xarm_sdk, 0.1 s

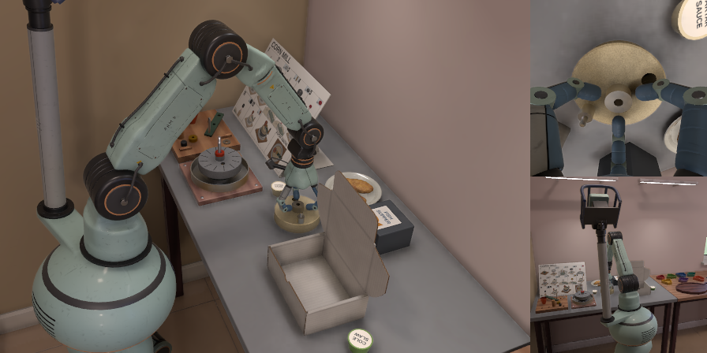R 453 -121 45, -1 0 -100, 100 -10 -1, 46, tips 0 -32 133, 27 15 133, -26 15 132. Base. Camera -474 -962 1082, 55 58 -60, 74 -67 3
arm.set_servo_cartesian([453.0, -121.0, 44.7, -179.7, 0.0, 84.4])
arm.set_gripper_position(276)
arm.move_thumb(0.0, -31.5, 132.8)
arm.move_index(26.9, 15.4, 132.9)
arm.move_middle(-26.5, 15.3, 132.4)
base.move(0.0, 0.0, 0.0)

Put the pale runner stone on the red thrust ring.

arm.set_servo_cartesian([453.0, -121.0, 35.2, -180.2, 0.1, 84.4])
arm.move_thumb(0.0, -31.2, 132.1)
arm.move_index(26.9, 15.4, 133.0)
arm.move_middle(-27.3, 15.1, 132.4)
